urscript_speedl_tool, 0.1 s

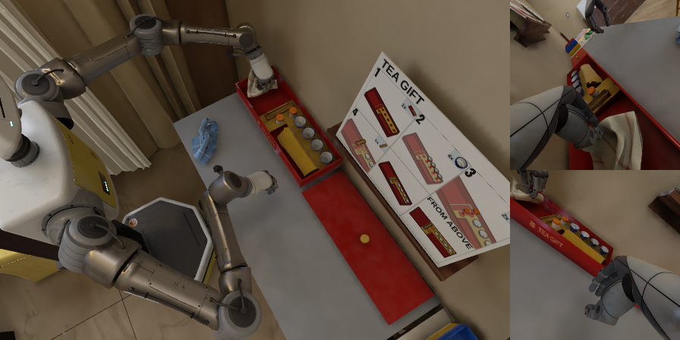R -46 1056 381, 0 100 0, 87 0 49, 24, tips 15 31 134, 25 71 135, 6 71 135, -12 71 132. L -25 1085 832, 12 99 7, -49 0 87, 0, tips 17 -43 133, 18 -59 134, 7 -49 68, -11 -47 60. Base. Camera 1169, -6 92 39, 100 6 0

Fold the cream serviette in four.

speedl(in_tool([0.000, 0.000, 0.000, 0.00, 0.00, 0.00]), a=5) # right
rq_move(195) # right
set_thumb([0.000, 0.000, 0.000]) # right
set_index([0.000, 0.000, 0.000]) # right
set_middle([0.000, 0.000, 0.000]) # right
set_ring([0.000, 0.000, 0.000]) # right
speedl(in_tool([0.007, -0.048, 0.040, 0.00, 0.00, 0.00]), a=5) # left
rq_move(255) # left
set_thumb([0.000, 0.000, 0.000]) # left
set_index([0.000, 0.000, 0.000]) # left
set_middle([0.000, 0.000, 0.000]) # left
set_ring([0.000, 0.000, 0.000]) # left
set_base([0.000, 0.000, 0.00])
